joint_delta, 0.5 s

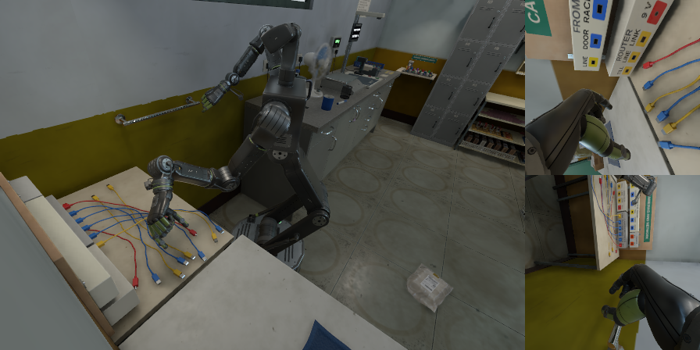R joints -25 134 3 131 -57 -10 109, 445 -218 247, 68 -7 -73, 9 100 -1, 13, tips 15 27 125, 15 67 125, 6 44 74, -10 40 66, -22 39 59. L joints 29 1 39 103 -69 -94 -7, 297 555 143, -64 20 -74, -29 -96 -1, 56, tips 15 4 125, 15 -92 126, 6 -44 75, -10 -40 66, -21 -39 60. Torso joints 426. Base. Camera 11 1014 763, 5 -80 -59, -99 -13 9

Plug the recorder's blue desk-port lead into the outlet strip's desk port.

R499500500500500500500499t500500500i500500500m500500500r500500500l500500500 L408519471412572524653473t500482500i500520500m500500500r500500500l500500500 B500500500
